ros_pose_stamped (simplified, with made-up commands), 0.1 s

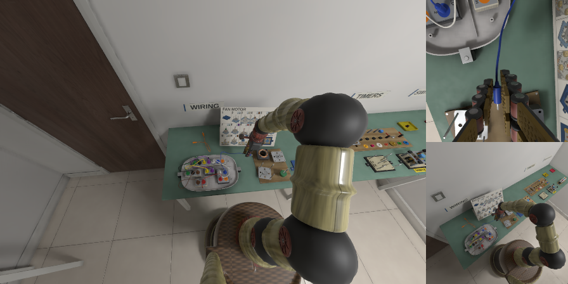R 487 -45 141, 2 8 -100, 99 -13 1, 11. Base. Camera 48 189 939, 56 -2 -83, -3 -100 0
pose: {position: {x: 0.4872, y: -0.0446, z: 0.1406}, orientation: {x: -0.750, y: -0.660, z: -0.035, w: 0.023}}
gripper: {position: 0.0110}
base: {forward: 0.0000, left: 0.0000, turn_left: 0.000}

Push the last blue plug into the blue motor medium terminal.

pose: {position: {x: 0.4845, y: -0.0027, z: 0.1862}, orientation: {x: -0.745, y: -0.659, z: -0.079, w: 0.065}}
gripper: {position: 0.0094}
base: {forward: 0.0000, left: 0.0001, turn_left: 0.000}
